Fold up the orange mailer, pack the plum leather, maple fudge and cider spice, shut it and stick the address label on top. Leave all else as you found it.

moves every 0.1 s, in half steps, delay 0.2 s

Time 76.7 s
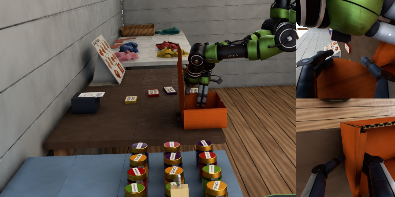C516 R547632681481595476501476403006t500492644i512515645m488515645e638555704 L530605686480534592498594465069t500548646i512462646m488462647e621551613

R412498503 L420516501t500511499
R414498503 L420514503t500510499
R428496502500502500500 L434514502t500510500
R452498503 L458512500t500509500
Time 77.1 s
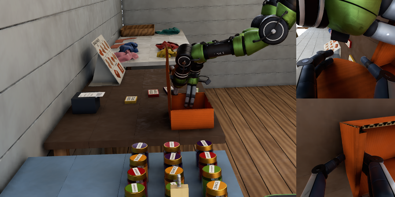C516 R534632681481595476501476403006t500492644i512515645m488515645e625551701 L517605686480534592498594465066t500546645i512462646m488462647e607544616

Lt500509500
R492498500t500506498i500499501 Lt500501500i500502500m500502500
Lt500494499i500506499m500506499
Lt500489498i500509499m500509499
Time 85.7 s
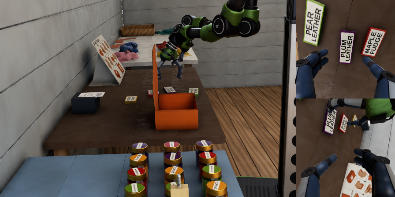C516 R524600800432559456451419467042t500470645i512529647m488529647e623557768 L520617764500600500401500488084t500551645i512450647m488450647e582547694

L500572498t500495500i500505500m500505500
L501570498t500495500i500505500m500505500
L501550498t500495500i500505500m500505500
L501530498t500495500i500505500m500505500
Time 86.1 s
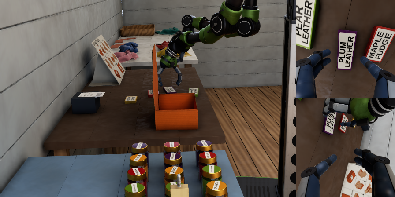C516 R524600800432559456451419467042t500470645i512529647m488529647e623557768 L519628764500600500401500487072t500545645i512456647m488456647e580545697

Lt500495500i500505500m500505500
Lt500495500i500505500m500505500
Lt500495500i500505500m500505500
Lt500495500i500505500m500505500
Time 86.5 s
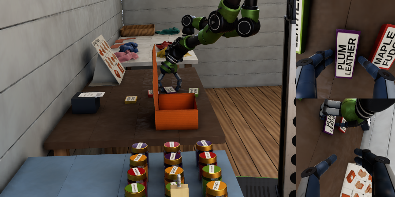C516 R524600800432559456451419467042t500470645i512529647m488529647e623557768 L519634764500600500401500487060t500539645i512461647m488461647e579543700

Lt500495500i500505500m500505500
Lt500495500i500505500m500505500
Lt500495500i500505500m500505500
Lt500501500i500501500m500505500
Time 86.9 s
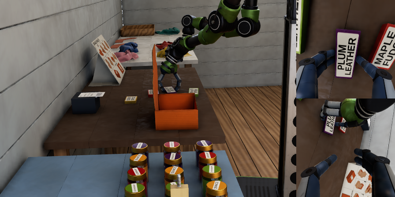C516 R524600800432559456451419467042t500470645i512529647m488529647e623557768 L519634765500600500401500488050t500533645i512467647m488466647e579543700

Lt500495499i500504499m500504499
Lt500489497i500509498m500508498
Lt500483495i500512497m500511497
L501494498
L501470498i500512498m500512498
L501440498
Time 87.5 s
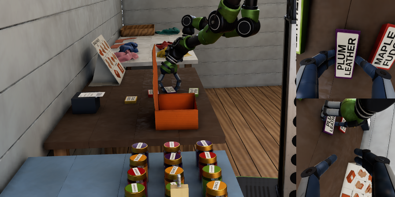C516 R524600800432559456451419467042t500470645i512529647m488529647e623557768 L519634764500600500401500487045t500531645i512469646m488469646e579543700

L501416498t500485497
L501408498
L501430498
L501458498
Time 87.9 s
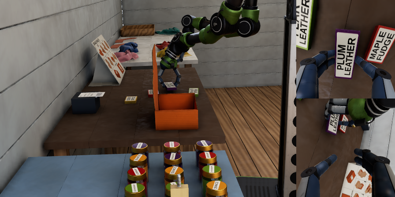C516 R524600800432559456451419467042t500470645i512529647m488529647e623557768 L519626764500600500401500487045t500530645i512468647m488468647e580545697

hold
hold
hold
L501496498
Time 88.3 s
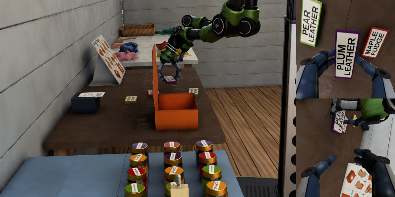C516 R524600800432559456451419467042t500470645i512529647m488529647e623557768 L519620764500600500401500487045t500530645i512468647m488468647e582546694

hold
L502496489
L503492450498496500500
L503486401498492499500
L506480359498488499500
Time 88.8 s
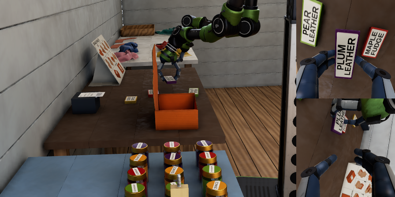C516 R524600800432559456451419467042t500470645i512529647m488529647e623557768 L519619764500600500401500488045t500530645i512468647m488468647e582546694

L509474338498486499500
L514470332498488499500
L516466332496488499500
L520462333496490501500
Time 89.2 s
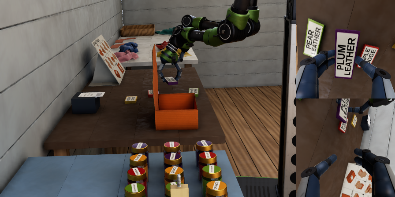C516 R524600800432559456451419467042t500470645i512529647m488529647e623557768 L520617747501600499402501483045t500530645i512468647m488468647e588553681

L523460334497490503500
L523460334499490504500
L523460334499488504500
L516464332499486504500
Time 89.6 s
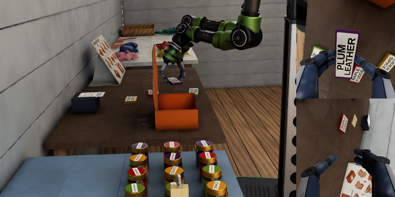C516 R524600800432559456451419467042t500470645i512529647m488529647e623557768 L523612722501600498403500477045t500530645i512468647m488468647e599557664

L508470332499486504500
L498480332501484504500
L489488332503482505500
L481498332503482505500
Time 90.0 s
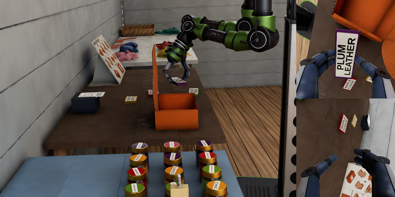C516 R524600800432559456451419467042t500470645i512529647m488529647e623557768 L526606697499600498404498471045t500530645i512468647m488468647e612557651

L477504331503482505500
L471514332501484506500
L469518341501486504500
L476516380499490504500t500486497i500514497m500513497
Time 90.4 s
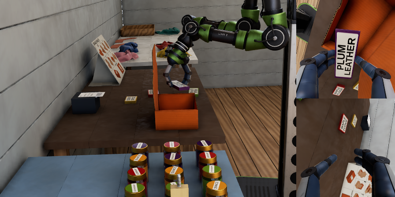C516 R524600800432559456451419467042t500470645i512529647m488529647e623557768 L524605672497600500407497462045t500530645i512468647m488468647e623556650

hold
hold
L498502490
hold
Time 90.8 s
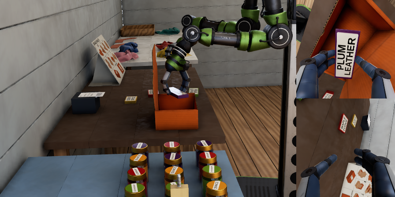C516 R524600800432559456451419467042t500470645i512529647m488529647e623557768 L520607652495600501410496456045t500530645i512468647m488468646e625556656

hold
hold
hold
hold
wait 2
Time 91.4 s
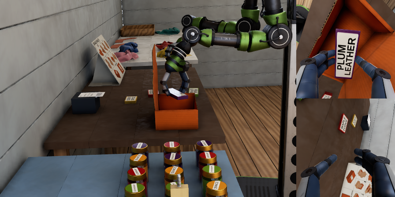C516 R524600800432559456451419467042t500470645i512529647m488529647e623557768 L520608650495600500410495456045t500530645i512469647m488469646e625556656

L500528500
L498558499
L498584499
L499594496
L501598498
L502594500
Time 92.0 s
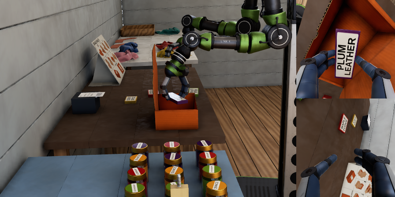C516 R524600800432559456451419467042t500470645i512529647m488529647e623557768 L519614650495600500410495456045t500530645i512469647m488469646e624556656

L502578500
L502556500500500500500
L504534499
hold
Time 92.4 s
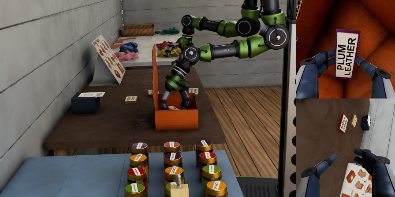C516 R524600800432559456451420467042t500470645i512529647m488529647e623557768 L519629650495600500410495456045t500530645i512469647m488469646e622556656

hold
hold
hold
hold
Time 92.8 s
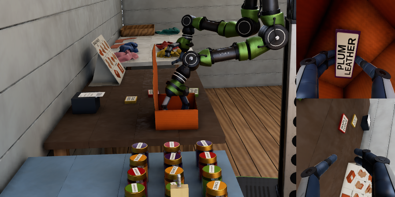C516 R524600800432559456451419467042t500470645i512529647m488529647e623557768 L519633650495600500410496456045t500530645i512469646m488469646e621556656

Lt500489497i500509498m500509498
Lt500496499i500503499m500503499
Lt500501500i500499500m500499500
Lt500502500i500498500m500498500
Lt500503500i500497500m500497500
Lt500504500i500495500m500495500
Lt500513500i500486500m500488500
Lt500520500i500475500m500481500
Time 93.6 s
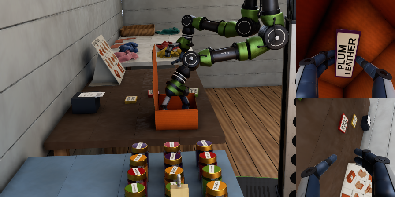C516 R524600800432559456451419467042t500470645i512529647m488529647e623557768 L519633650495600500410496456049t500534645i512468646m488467646e621556656

Lt500519500i500471499m500482500
Li500474498m500487500
Li500481497m500494500
Li500495499
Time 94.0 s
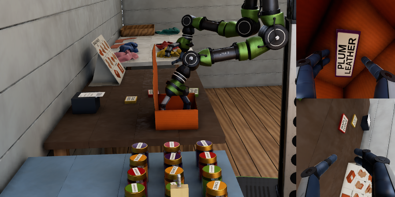C516 R524600800432559456451419467042t500470645i512529647m488529647e623557768 L519633650495600500410496456085t500551646i512449647m488450647e621556656

Li500508501m500497500
Li500512502
L502494500m500497500
L500454500m500496500
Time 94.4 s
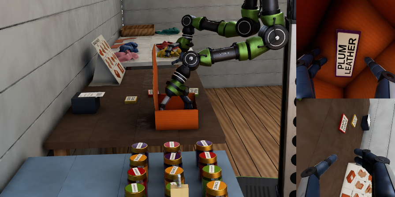C516 R524600800432559456451419467042t500470645i512529647m488529647e623557768 L519633650495600500410496456099t500556645i512435645m488446647e621556656

L500408500
L500368500m500500499
L504356507m500501500
L515384546500506500500
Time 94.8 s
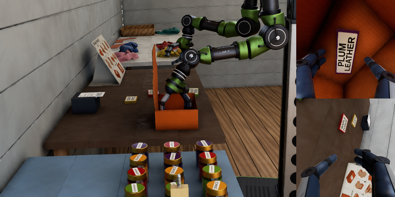C516 R524600800432559456451419467042t500470645i512529647m488529647e623557768 L519628650495600500410496456096t500556645i512444646m488443647e622556656

L526422593498512499500m500501500
L537458633498516499500
L540476653496518499500
L539488659496520501500
